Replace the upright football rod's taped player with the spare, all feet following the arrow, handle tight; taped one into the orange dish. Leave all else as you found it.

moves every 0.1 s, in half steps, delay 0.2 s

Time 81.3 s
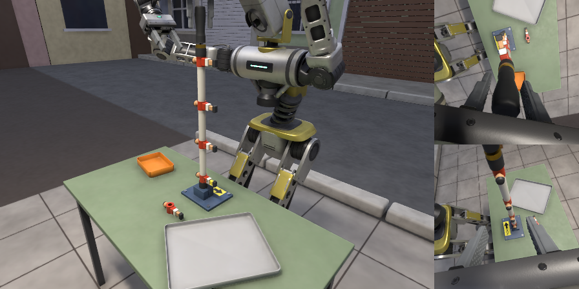C524 R464516484549571449429499430059e442522568 L490499458500600500402500482046e557466446

L500500498500608500500
L500500500500608500500
L499500502500608500500e488512484
L500500500500608500500
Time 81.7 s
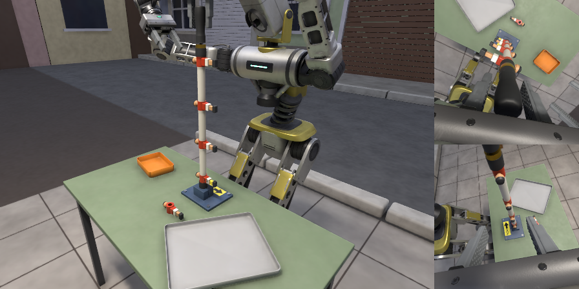C524 R464516484549571449429499430059e442522568 L490499458500600500420500560046e555469441

L500500500500608500500
L500500498500608500500
L500500500500608500500e495506497
L500500500500608500500e500500502
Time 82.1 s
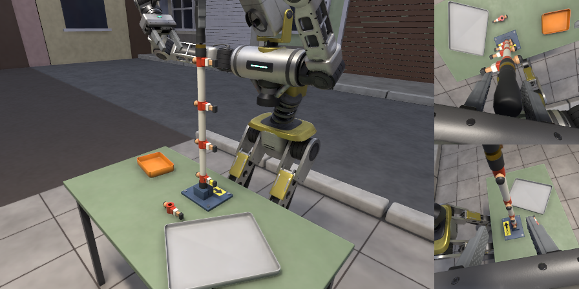C524 R464516484549571449429499430059e442522568 L490499458500600500480500598046e553473437

L500500502500608500500e500498502
L500502500500608500500e500498500
L500500500500608500500e500500498
L500500500500608500500e500500500
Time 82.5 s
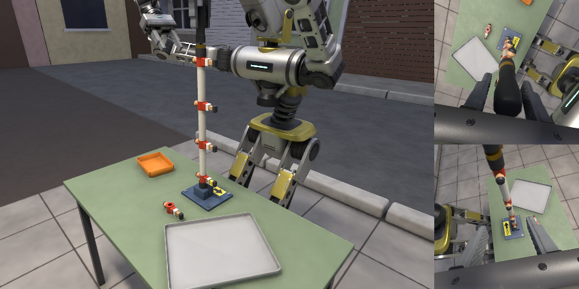C524 R464516484549571449429499430059e442522568 L490499458500600500566500575046e552474436

L500500500500608500500e500500500
L500500500500610500500e500500502
L500500500500610500500e500500502
L500500500500608500500e498502499
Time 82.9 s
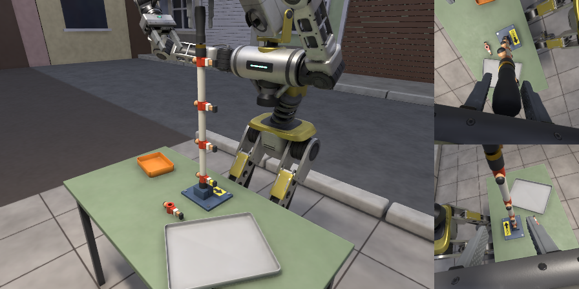C524 R464516484549571449429499430059e442522568 L490499458500600500600500502046e552473436

L500500500500608500500e500500500
L500500500500608500500
L500500500500608500500e500500500
L500500500500594500474
